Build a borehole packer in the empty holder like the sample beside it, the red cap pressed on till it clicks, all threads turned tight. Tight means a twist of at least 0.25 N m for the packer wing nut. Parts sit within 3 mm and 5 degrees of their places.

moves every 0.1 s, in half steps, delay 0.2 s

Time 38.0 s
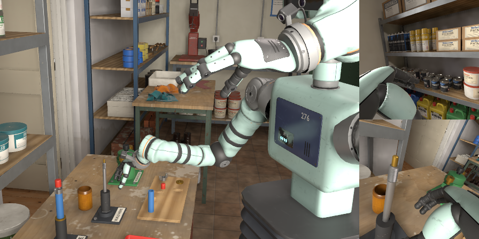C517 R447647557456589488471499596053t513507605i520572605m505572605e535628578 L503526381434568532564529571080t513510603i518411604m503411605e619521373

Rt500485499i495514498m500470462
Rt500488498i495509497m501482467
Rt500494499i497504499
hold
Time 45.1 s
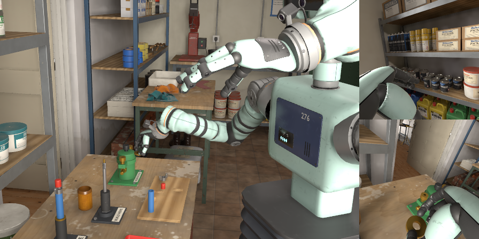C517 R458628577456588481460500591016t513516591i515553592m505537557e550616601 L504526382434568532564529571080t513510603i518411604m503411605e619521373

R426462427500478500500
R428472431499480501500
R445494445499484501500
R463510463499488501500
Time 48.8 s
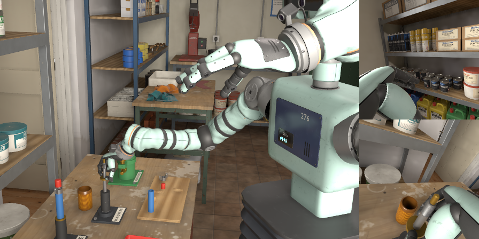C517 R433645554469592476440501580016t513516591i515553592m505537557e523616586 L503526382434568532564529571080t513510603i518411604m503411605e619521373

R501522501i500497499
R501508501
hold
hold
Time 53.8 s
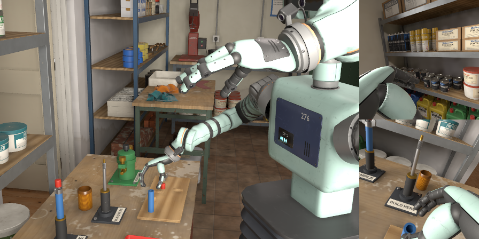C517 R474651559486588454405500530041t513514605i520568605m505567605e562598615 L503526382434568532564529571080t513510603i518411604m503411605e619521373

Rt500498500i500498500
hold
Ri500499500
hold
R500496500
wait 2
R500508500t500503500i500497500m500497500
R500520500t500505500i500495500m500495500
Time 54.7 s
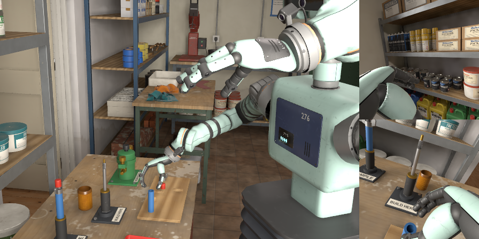C517 R474651559486588454405500530039t513514605i520565605m505565605e562598615 L504526382434568532564529571080t513510603i518411604m503411605e619521373

R501524499i500495500m500495500
R501524499t500505500i500495500m500495500
R501518501t500504500i500495500m500495500
R501512501t500504500i500495500m500495500
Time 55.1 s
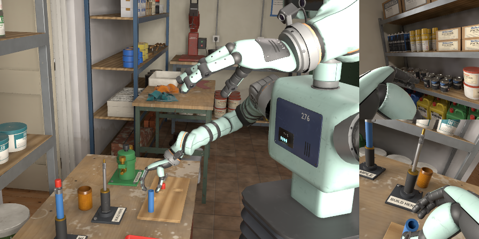C517 R474655559486588454405500530031t513517605i520561605m505561605e562601613 L504526382434568532564529571080t513510603i518411604m503411605e619521373

R500506500t500505500i500495500m500495500
Rt500505500i500494500m500495500
Rt500505500i500494500m500495500
Rt500503500i500494500m500495500
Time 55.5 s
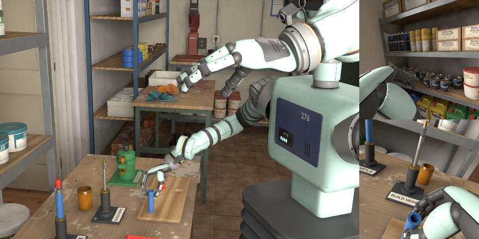C517 R474658559486588454405500530021t513522605i520555605m505555605e562603612 L504526382434568532564529571080t513510603i518411604m503411605e619521373

Rt500501500i500497500m500499500
Rt500506498i500498499m500498499
Rt501511497i499497498m500497498
Rt501514496i499496498m500495497
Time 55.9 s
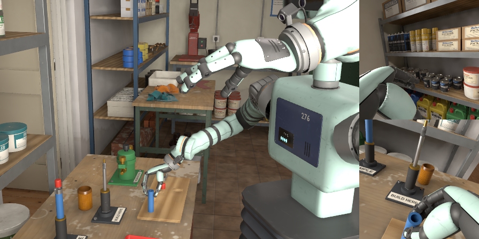C517 R474658559486588454405500530016t513523605i520550606m505551606e562603612 L504526382434568532564529571080t513510603i518411604m503411605e619521373

Ri499495498
Rm500494498
hold
hold
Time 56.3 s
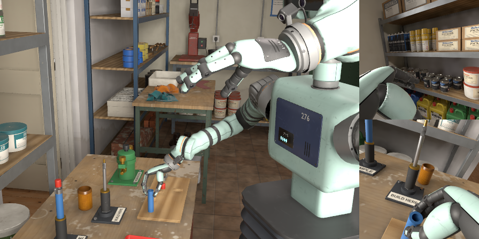C517 R474659559486588454405500530014t513525604i520551605m505552605e562603612 L504526382434568532564529571080t513510603i518411604m503411605e619521373

R503486500
R500474500
R496456499
R490436499500504500500
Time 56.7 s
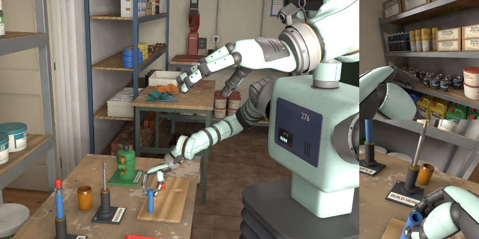C517 R474658559486588454405500530014t513525604i520551605m506552606e562603612 L504526382434568532564529571080t513510603i518411604m503411605e619521373

R479418496500508500500
R466408494500512500500e458464511
R456402493500516500500e443460509
R450400493500518500500e436460504
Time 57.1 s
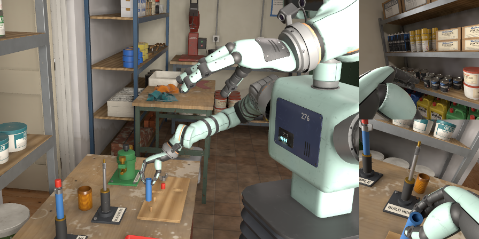C517 R471645558485588455406500533014t513525604i520551605m506552606e559597615 L504526382434568532564529571080t513510603i518411604m503411605e619521373

R446404492501518501500e431462499
R443406492501518501500e429460495
R441410492500520500500e425458487
R436414490500522500500e421458480
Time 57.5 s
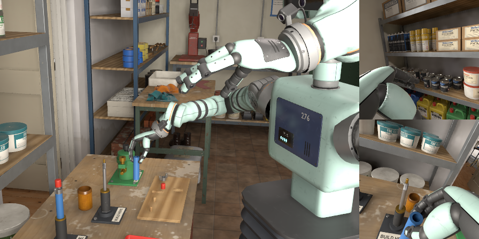C517 R460624557479588457411500545014t513525604i520551605m506552606e545588616 L503526382434568532564529571080t513510603i518411604m503411605e619521373

R431426490499524501500
R431440490500524503500
R443468492501520501500
R459494493500516500500
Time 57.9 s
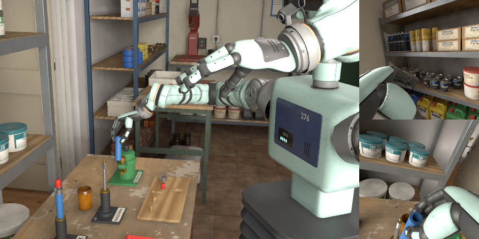C517 R445607555472588461419501559014t513525604i520551605m506552606e528580611 L503526382434568532564529571080t513510603i518411604m503411605e619521373

R479508496499508501500
R496512499
R504506501
Rt502512497m499493497
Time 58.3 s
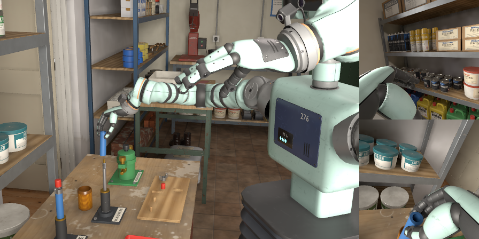C517 R435604554468588465427500568014t513525604i520551605m506552606e518581605 L503526381434568532564529571080t513510603i518411604m503411605e619522373

hold
hold
R501500499508500497500
R501504496514500494500
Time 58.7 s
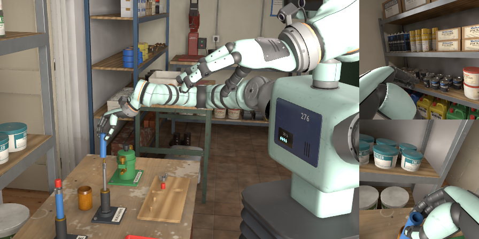C517 R435606554467588465427500568013t513525605i520551605m505552606e519582605 L504526382434568532564529571080t513510603i518411604m503411605e619522373

R503506497510500496500
R504510499
R503514500
R503518500
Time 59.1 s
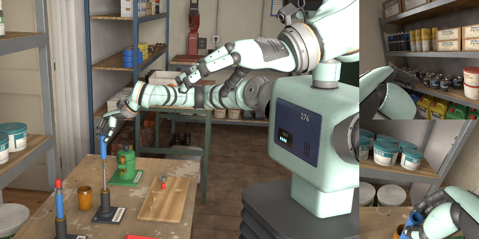C517 R435607554470591471427498568013t514525605i520551605m505552605e516582604 L503526382434568532564529571080t513510603i518411604m503411605e619521373

R503518500
R501516501
R503510500
Rt500511497
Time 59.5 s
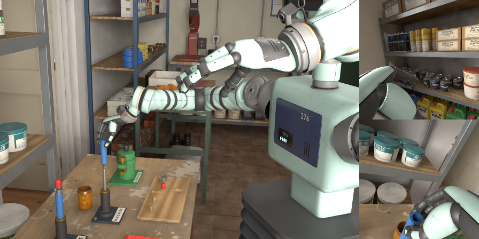C517 R435612554470591471427498568013t514525605i520551605m505552605e517584603 L503526382434568532564529571080t513510603i518411604m503411605e619522373

hold
hold
hold
hold
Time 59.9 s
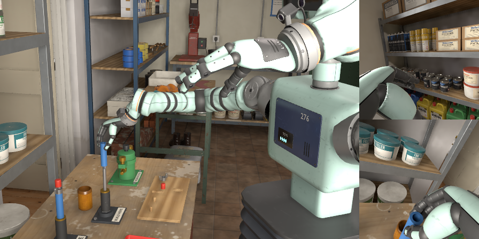C517 R435613553470591471427498568013t514525605i520551605m505552605e517585603 L503526382434568532564529571080t513510603i518411604m503411605e619522373

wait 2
R504508501
R504524501
R503544500
R503558500
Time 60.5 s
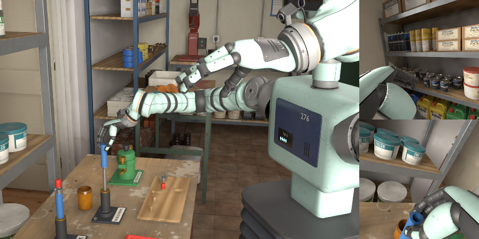C517 R435615554470591471427498568013t513525605i520551605m505552605e518586603 L503526382434568532564529571080t513510603i518411604m503411605e619522373

R503564500501500501500
R503564500
R503552500
R503534500
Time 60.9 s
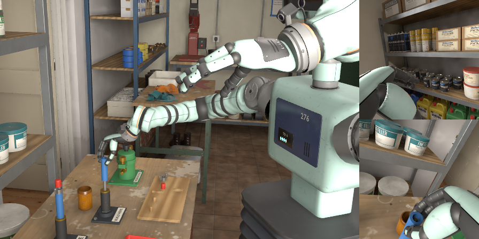C517 R435629553470591472427497568013t513525605i520551605m505552605e520592602 L503526382434568532564529571080t513510603i518411604m503411605e619522373

R503518500
R503508500
Rt499511497
hold
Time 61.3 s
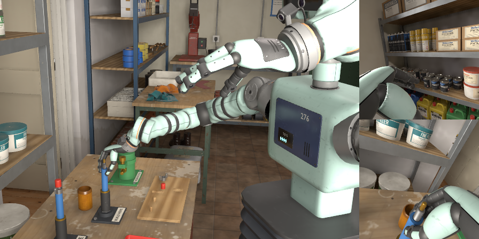C517 R435636553470591472427497568013t513525605i520551605m505552605e521597601 L503526382434568532564529571080t513510603i518411604m503411605e619522373

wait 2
Rt500506499i499497500m500497499
R501496501t501500500i500500501m500499500
Rt500499500i500501500m500501500
Rt500499500i500502499m500502500
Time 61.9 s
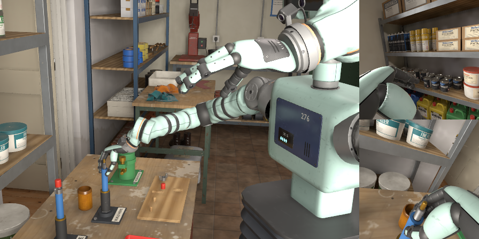C517 R435636553470591472427497568014t513525605i520551606m505552605e521597601 L503526382434568532564529571080t513510603i518411604m503411605e619521373

Rt500498500i500503499m500503500
R504496501t500498500i500503500m500503500
R510486507t499492499i500509500m500508499
R518476516t499490499i500512500m500512499
R528466525
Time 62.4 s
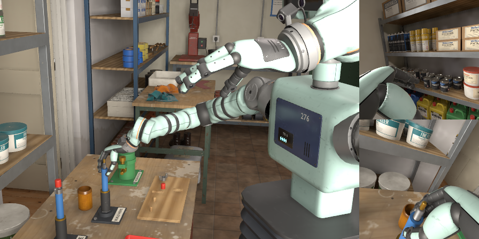C517 R435636554470591472427497568019t513522605i520554605m505555606e521597601 L503526382434568532564529571080t513510603i518411604m503411605e619522373

R534458531t500495500
R530462527m501502500
R523472520e516464521
R513484510
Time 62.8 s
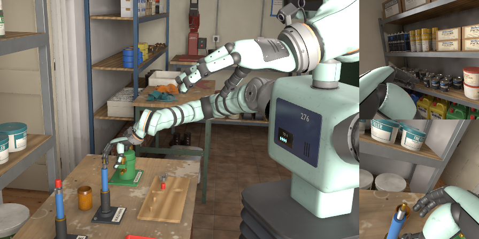C517 R441630558470591471427497568040t512513604i520565605m505566605e526591607 L503526382434568532564529571080t513510603i518411604m503411605e619522373

hold
hold
hold
R510498513501500499500t500501500m500499500
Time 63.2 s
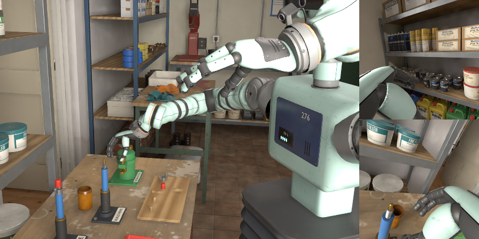C517 R444626561470591472427497568041t513512604i520566605m506566605e528586610 L504526382434568532564529571080t513510603i518411604m503411605e619521373

R521500530504502496500
R535504552507502493500
R545510571510502490500
R551518579511502489500
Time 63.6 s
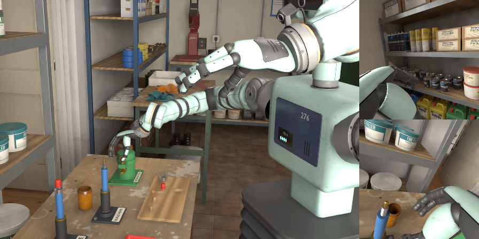C517 R445627564471592473427497568040t513513604i520566605m506566605e530584611 L503526382434568532564529571080t513510603i518411604m503411605e619521373

R553522580513502487500
R551526579513502487500
R551530579511502489500
R551536576510502487500
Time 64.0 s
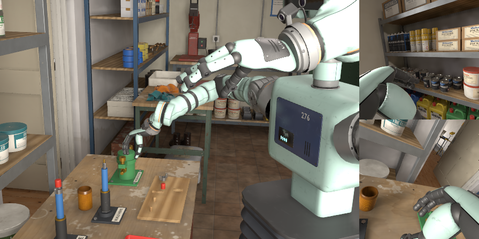C517 R456631581478596481428498569040t513513604i520566605m506565605e540572618 L504526382434568532564529571080t513510603i518411604m503411605e619521373

R551540576511502486500
R550544578513502487500
R550546578511504489500
R550548578511504489500
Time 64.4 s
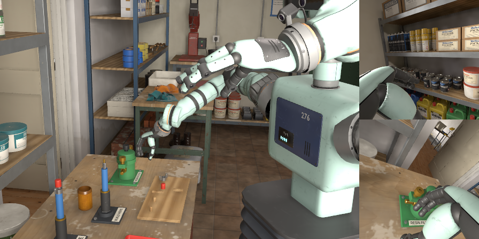C517 R467639598488599488428499570040t513513604i520566605m506565605e549567621 L504526382434568532564529571080t513510603i518411604m503411605e619521373

R547550572511502489500e523506503
R540552559510502490500e511512500
R531550545507502493500
R518546527504500496500
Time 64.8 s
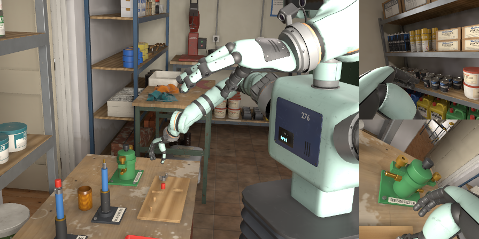C517 R478651615496600497429500571040t513513604i520566605m506565605e556568622 L504526382434568532564529571080t513510603i518411604m503411605e619521373

R509542511
R501532501
R501518499
R501506499
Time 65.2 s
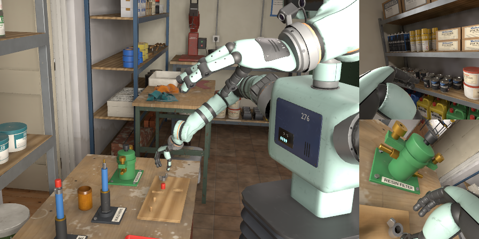C517 R483662622500600500430500571040t513513604i520566605m506565605e558575621 L504526382434568532564529571080t513510603i518411604m503411605e619521373

hold
hold
R500508497500502500500t500503500i500497500m500498500
R500518497t500505500i500495500m500496500
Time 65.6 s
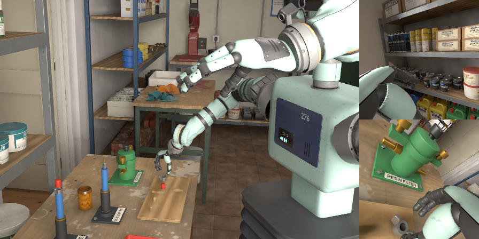C517 R483665622500600500430500571040t513513604i520566605m506565605e558578621 L504526382434568532564529571080t513510603i518411604m503411605e619521373

R500522500m500496500
R500522500t500504500i500495500m500496500
R501518499t500504500i500496500m500496500
R501512499t500504500i500496500m500496500
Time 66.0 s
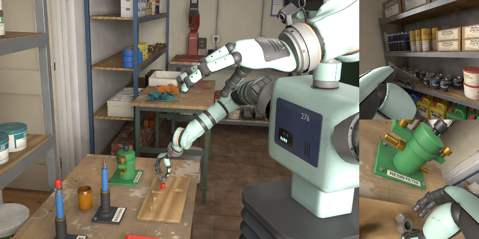C517 R483669622500600500430500572033t513517604i520562605m506562605e558582620 L504526382434568532564529571080t513510603i518411604m503411605e619521373

R501506499t500504500i500496500m500496500
Rt500504500i500496500m500496500
Rt500504500i500496500m500496500
Rt500504500i500496500m500496500
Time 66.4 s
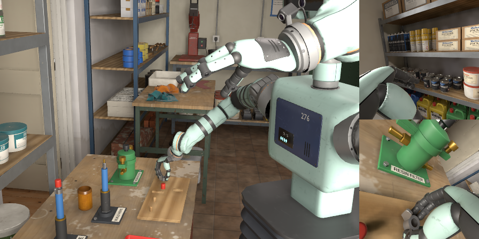C517 R483672622500600500430500572024t513521605i520557605m506558605e558585619 L504526382434568532564529571080t513510603i518411604m503411605e619521373

Rt500504500i500495500m500496500
Rt500499500i499500500m500496500
Rt500503499i499499500m499500500
Rt500508498i499497499m500499499
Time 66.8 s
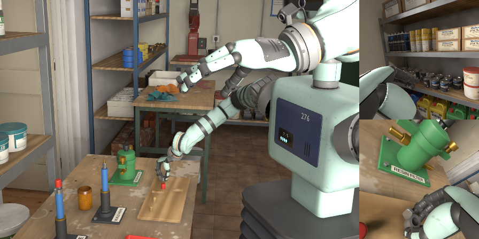C517 R483672622500600500430500572017t513523605i521553606m506553605e558586619 L504526382434568532564529571080t513510603i518411604m503411605e619521373

Rt501513496i499495498m500498498
Rt501512497m500496498
Ri499494498m500495498
hold
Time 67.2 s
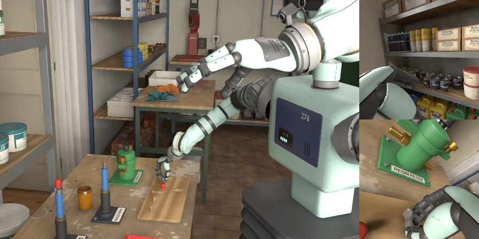C517 R483672622500600500430500572016t513525604i520553605m506554605e558586619 L504526382434568532564529571080t513510603i518411604m503411605e619521373

hold
R500488500
R500474497500498500500
R491456486500486500500
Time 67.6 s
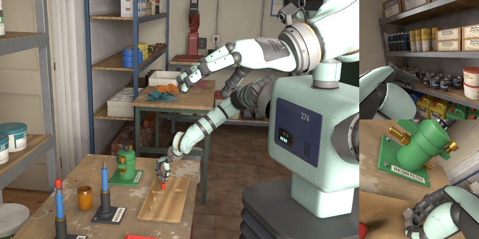C517 R483672622500600500430500572015t513525604i520553605m506553605e558586619 L504526382434568532564529571080t513510603i518411604m503411605e619521373

R482438473500470500500e483430511
R473428456500450500500e473408510
R463422444500436500500
R456424436500430500500
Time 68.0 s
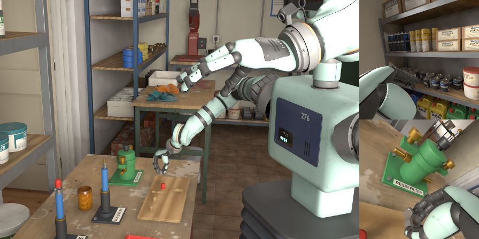C517 R480662618500600500419500559015t513525604i520553605m506553605e557576621 L504526382434568532564529571080t513510603i518411604m503411605e619521373

R456426436500430500500
R465438445499438499500
R473452453499448499500
R476460459499454499500
